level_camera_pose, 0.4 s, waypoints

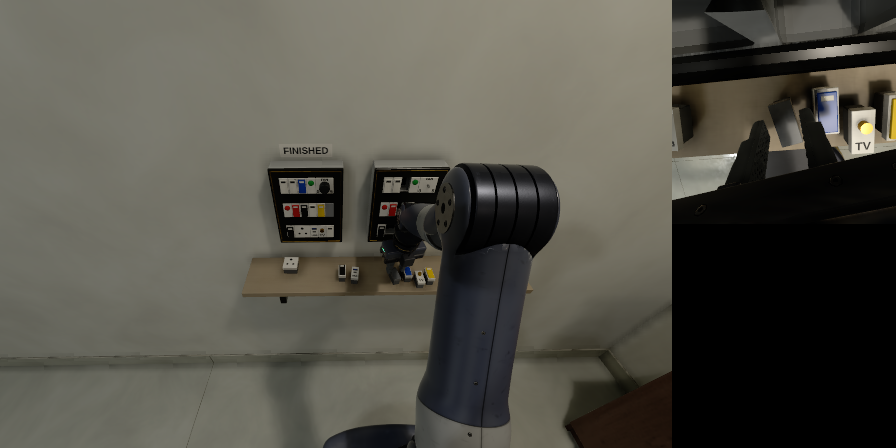R 180 607 522, -3 99 16, 98 0 20, 31. Base. Camera 1459, 0 64 77, 100 0 0
R545652381497599516598500520031 B500500500

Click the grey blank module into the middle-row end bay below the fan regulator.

R545655381
